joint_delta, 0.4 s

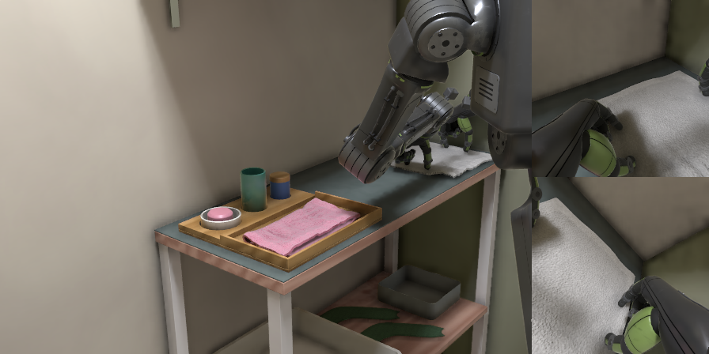R joints 68 0 -83 26 78 -35 -22, 685 -32 20, 11 -12 -99, 74 68 0, 29, tips 15 17 125, 15 77 125, 6 44 75, -10 40 66, -22 39 59. L joints 27 18 -45 93 -5 -77 97, 552 112 19, 28 -31 -91, -73 -69 1, 28, tips 15 -17 125, 15 -77 126, 7 -43 75, -10 -40 66, -21 -39 59. Torso joints 465. Base. Camera -1030 532 544, 95 -2 -33, -3 -100 -4

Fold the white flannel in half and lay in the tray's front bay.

R494483511464513506467499t500500500i500501500m500499499l500500499 L498497499490497509502501t500500499i499500499m500500500r499500500l500501499 B500500500
